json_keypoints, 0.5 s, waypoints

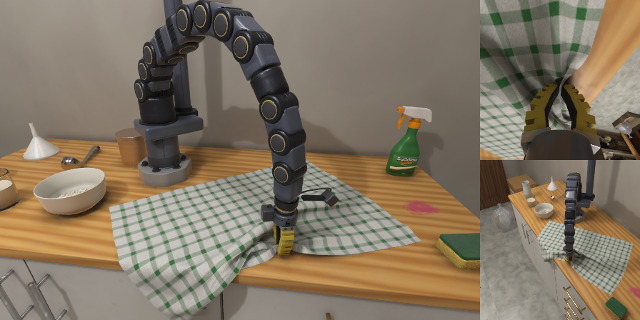R 460 61 918, 0 0 -100, 86 -52 0, 3. Camera 713 -247 1297, -71 55 -43, 61 79 0
{"arm": {"points": [460.6, 61.4, 1038.1, 450.3, 67.2, 918.1, 469.9, 55.4, 918.0]}}

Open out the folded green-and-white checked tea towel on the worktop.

{"arm": {"points": [516.6, 53.3, 1056.7, 504.2, 57.1, 936.7, 528.2, 49.3, 936.7]}}
